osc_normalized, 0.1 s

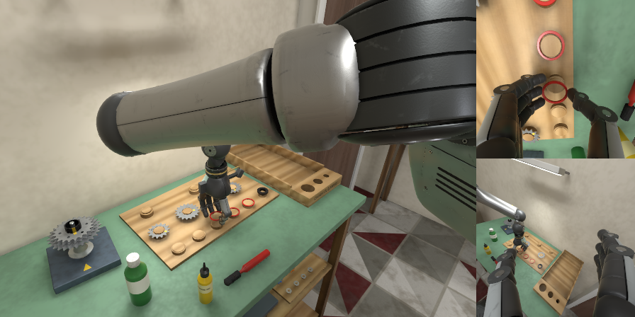R 512 -112 537, 51 81 -28, 85 -43 31, 126, tips 0 -75 145, 23 74 147, 0 74 147, -23 74 147. L 518 304 52, 0 0 -100, -94 -34 -1, 38, tips 0 28 145, 23 -24 146, 0 -28 147, -23 -24 146. Base. Camera -116 427 603, 84 -24 -49, -27 -96 2

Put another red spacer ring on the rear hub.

[0.000, 0.000, 0.000, 0.000, 0.000, 0.000, -1.00, 0.000, 0.000, 0.000, 0.000, 0.000, 0.000, 0.000, 0.000, 0.000, 0.000, 0.000, 0.000, -0.006, 0.015, 0.089, 0.018, 0.007, 0.000, 0.63, 0.000, 0.000, 0.000, 0.000, 0.000, 0.000, 0.000, 0.000, 0.000, 0.000, 0.000, 0.000, 0.000, 0.000, 0.000]
